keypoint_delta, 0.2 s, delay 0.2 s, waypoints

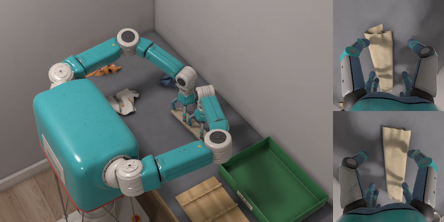R 188 1430 1146, 5 100 5, -98 4 19, 103, tips 0 -58 123, 58 0 123, 0 58 123, -58 0 123. L 118 1429 1237, 7 100 3, 20 -4 98, 104, tips 0 59 123, 58 0 123, 0 -58 123, -59 0 123. Base. Camera 1484, 1 76 65, 100 -2 0

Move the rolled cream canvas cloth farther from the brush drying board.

R493500495491507489481493491t500500500i500500500m500500500r500500500 L493500494487506496485494488t500500500i500500500m500500500r500500500 B500500500
